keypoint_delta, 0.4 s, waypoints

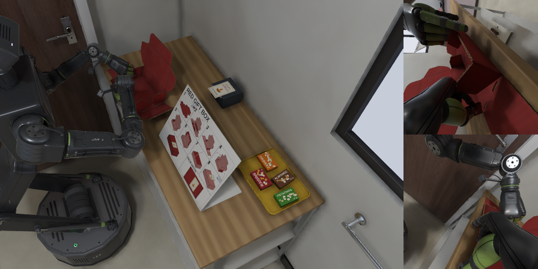R -364 1134 1071, 2 100 0, -52 1 86, 67, tips 15 -9 124, 15 102 125, 6 44 74, -10 41 66, -21 39 59. L -331 1145 1278, 59 68 45, -60 0 80, 0, tips 15 -43 124, 16 -54 125, 7 -45 63, -10 -43 56, -22 -42 51. Base. Camera 1188, 2 79 61, 100 -3 0

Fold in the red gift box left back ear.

R524499517501501500500500500t500500500i500500500m500500499r500500499l500500500 L501505501498502499498502499t506475488i506527486m500500501r500500500l500500500 B500500500
